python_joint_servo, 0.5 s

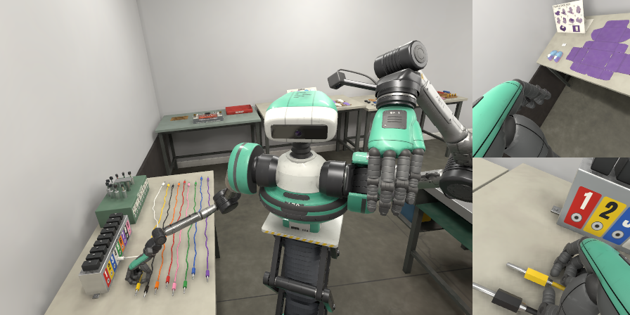R joints -25 27 39 88 36 -42 32, 296 -626 818, 30 17 -94, 48 -88 0, 8, tips 18 31 106, 18 63 108, 7 44 74, -10 40 66, -22 39 59. L joints 128 45 -65 87 88 -115 41, 407 223 1500, 0 0 -100, -100 0 0, 96, tips 15 12 123, 21 -106 124, 4 -106 125, -13 -107 122, -28 -104 102. Torso joints 371. Base. Camera 887 200 1766, -81 -42 -40, -42 90 -9
right.servo_j([-0.439, 0.464, 0.689, 1.534, 0.629, -0.730, 0.559])
right.gripper.move(0.008)
right.move_thumb(0.018, 0.031, 0.106)
right.move_index(0.018, 0.063, 0.108)
right.move_middle(0.007, 0.044, 0.074)
right.move_ring(-0.010, 0.040, 0.066)
right.move_little(-0.022, 0.039, 0.059)
left.servo_j([2.232, 0.792, -1.131, 1.513, 1.540, -2.007, 0.714])
left.gripper.move(0.096)
left.move_thumb(0.015, 0.012, 0.123)
left.move_index(0.021, -0.106, 0.124)
left.move_middle(0.004, -0.106, 0.125)
left.move_ring(-0.013, -0.107, 0.122)
left.move_little(-0.028, -0.104, 0.102)
torso.move(0.371)
base.move(0.000, 0.000, 0.000)

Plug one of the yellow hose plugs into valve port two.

right.servo_j([-0.430, 0.464, 0.682, 1.516, 0.628, -0.719, 0.555])
right.gripper.move(0.007)
right.move_index(0.018, 0.063, 0.107)
right.move_middle(0.006, 0.044, 0.074)
right.move_little(-0.021, 0.040, 0.059)
left.servo_j([2.232, 0.789, -1.132, 1.511, 1.539, -2.007, 0.714])
